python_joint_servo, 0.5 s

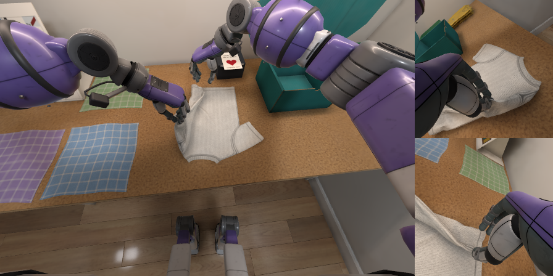R joints 107 20 -77 67 95 -60 -35, 610 14 88, 0 0 -100, 26 96 0, 32, tips 15 24 124, 21 70 125, 4 70 125, -13 71 121. L joints 110 58 -87 121 99 -54 -28, 416 95 102, 0 0 -100, -9 100 0, 0, tips 16 -43 123, 21 -58 125, 4 -55 124, -12 -52 122. Torso joints 364. Base. Head 0 62. Camera 170 0 444, 47 0 -88, 0 -100 0
right.servo_j([1.870, 0.354, -1.348, 1.164, 1.666, -1.051, -0.615])
right.gripper.move(0.032)
right.move_thumb(0.015, 0.024, 0.124)
right.move_index(0.021, 0.070, 0.125)
right.move_middle(0.004, 0.070, 0.125)
right.move_ring(-0.013, 0.071, 0.121)
left.servo_j([1.923, 1.017, -1.517, 2.107, 1.719, -0.937, -0.494])
left.gripper.move(0.000)
left.move_thumb(0.016, -0.043, 0.123)
left.move_index(0.021, -0.058, 0.125)
left.move_middle(0.004, -0.055, 0.124)
left.move_ring(-0.012, -0.052, 0.122)
torso.move(0.364)
base.move(0.000, 0.000, 0.000)
head.move(0.000, 1.083)

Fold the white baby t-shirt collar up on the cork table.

right.move_thumb(0.015, 0.023, 0.124)
right.move_middle(0.004, 0.069, 0.125)
left.servo_j([1.872, 0.930, -1.548, 2.085, 1.609, -0.884, -0.419])
left.move_thumb(0.017, -0.051, 0.119)
left.move_index(0.020, -0.050, 0.123)
left.move_middle(0.004, -0.054, 0.124)
